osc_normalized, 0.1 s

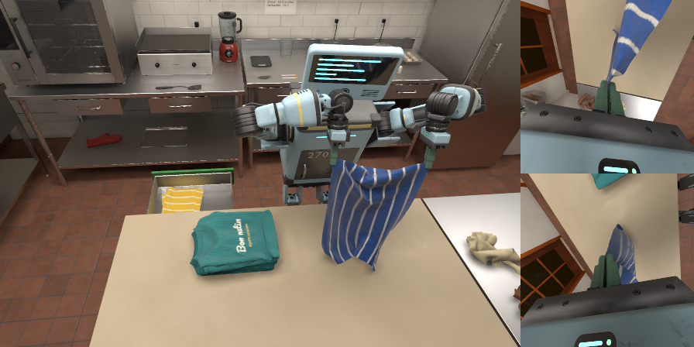R 351 -91 1305, 29 -2 -96, -94 20 -29, 2. L 410 227 1317, 30 -1 -95, -94 19 -30, 2. Base. Camera 1169 -465 2004, -74 11 -67, 12 99 3

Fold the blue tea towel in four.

[0.004, -0.046, 0.094, -0.014, -0.018, 0.049, 1.00, -0.053, -0.011, 0.082, -0.015, -0.012, 0.050, 1.00, 0.000, 0.000, 0.000]
